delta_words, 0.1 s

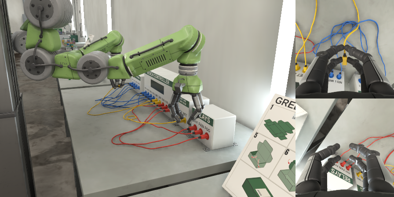R 127 308 798, 0 100 0, -89 0 45, 22, tips 18 -19 147, 18 19 146, -18 20 147, -18 -19 147. L -172 342 1391, 0 100 2, -60 -1 80, 0, tips 18 6 147, 18 -9 148, -18 -11 146, -18 12 146. Base. Camera 454, 0 29 96, 100 0 0

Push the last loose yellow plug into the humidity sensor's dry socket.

R down 1 close 1t500500500i500500500m500500500r500500500 L right 12 down 4 near 7 tipaway 0t500477487i500533480m500528484r500472485 B500500500
